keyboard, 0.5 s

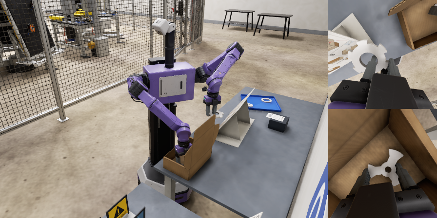R 124 935 1061, 8 98 -19, -92 0 -38, 69. L 294 731 1297, 0 100 0, -97 0 -26, 31. Base. Camera 1733, 0 47 88, 100 0 0

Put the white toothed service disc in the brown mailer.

R> r6 z11 L> x10
